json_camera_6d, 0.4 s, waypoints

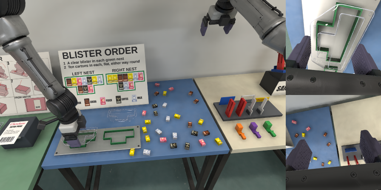R 317 -287 724, 4 48 87, 100 -8 0, 94. L -263 162 666, 6 77 63, -6 -63 78, 79. Base. Camera 576, -6 -77 -63
{"right": {"position": [0.317, -0.287, 0.724], "rotation": [-0.076, -0.871, 0.486, 0.996, -0.085, 0.004], "gripper": 0.094}, "left": {"position": [-0.263, 0.162, 0.666], "rotation": [-0.997, 0.081, -0.007, -0.056, -0.629, 0.776], "gripper": 0.079}, "base": [0.000, 0.000, 0.000]}

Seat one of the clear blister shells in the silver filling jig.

{"right": {"position": [0.316, -0.287, 0.724], "rotation": [-0.076, -0.871, 0.485, 0.996, -0.084, 0.004], "gripper": 0.094}, "left": {"position": [-0.264, 0.171, 0.674], "rotation": [-0.997, 0.082, -0.009, -0.059, -0.628, 0.776], "gripper": 0.076}, "base": [0.000, 0.000, 0.000]}
